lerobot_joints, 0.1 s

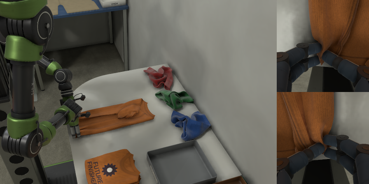R joints -57 -33 103 31 -41 128, 159 -39 17, 1 -3 -100, 0 -100 3, 0, tips 0 -6 139, 12 9 143, -12 8 143. L joints -45 -37 105 38 -45 113, 158 81 17, 1 2 -100, 1 -100 -2, 0, tips 0 7 140, 12 -10 143, -12 -10 143. Torso joints 765. Base. Camera 147 -1087 1152, 23 72 -65, 95 -30 0
{"right_j1.pos": -56.6, "right_j2.pos": -32.6, "right_j3.pos": 103.3, "right_j4.pos": 30.8, "right_j5.pos": -41.2, "right_j6.pos": 128.4, "right_grip.pos": 0, "right_thumb_x.pos": 0.0, "right_thumb_y.pos": -6.0, "right_thumb_z.pos": 139.5, "right_index_x.pos": 11.5, "right_index_y.pos": 8.8, "right_index_z.pos": 142.9, "right_middle_x.pos": -11.5, "right_middle_y.pos": 7.6, "right_middle_z.pos": 142.6, "left_j1.pos": -44.6, "left_j2.pos": -37.2, "left_j3.pos": 105.2, "left_j4.pos": 38.2, "left_j5.pos": -45.2, "left_j6.pos": 112.7, "left_grip.pos": 0, "left_thumb_x.pos": 0.0, "left_thumb_y.pos": 6.8, "left_thumb_z.pos": 139.6, "left_index_x.pos": 11.5, "left_index_y.pos": -9.7, "left_index_z.pos": 142.9, "left_middle_x.pos": -11.5, "left_middle_y.pos": -9.8, "left_middle_z.pos": 143.3, "t1.pos": 765.1, "forward.pos": 0.0, "left.pos": 0.0, "turn_left.pos": 0.0}

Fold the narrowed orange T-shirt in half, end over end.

{"right_j1.pos": -57.2, "right_j2.pos": -32.3, "right_j3.pos": 103.1, "right_j4.pos": 30.4, "right_j5.pos": -41.0, "right_j6.pos": 129.2, "right_grip.pos": 0, "right_thumb_x.pos": 0.0, "right_thumb_y.pos": -3.0, "right_thumb_z.pos": 139.5, "right_index_x.pos": 11.5, "right_index_y.pos": 4.9, "right_index_z.pos": 142.9, "right_middle_x.pos": -11.5, "right_middle_y.pos": 3.6, "right_middle_z.pos": 142.6, "left_j1.pos": -45.4, "left_j2.pos": -37.0, "left_j3.pos": 105.1, "left_j4.pos": 37.9, "left_j5.pos": -44.8, "left_j6.pos": 113.6, "left_grip.pos": 0, "left_thumb_x.pos": 0.0, "left_thumb_y.pos": 1.8, "left_thumb_z.pos": 138.6, "left_index_x.pos": 11.5, "left_index_y.pos": -3.7, "left_index_z.pos": 141.9, "left_middle_x.pos": -11.5, "left_middle_y.pos": -2.8, "left_middle_z.pos": 141.3, "t1.pos": 765.2, "forward.pos": 0.0, "left.pos": -0.1, "turn_left.pos": 0.0}
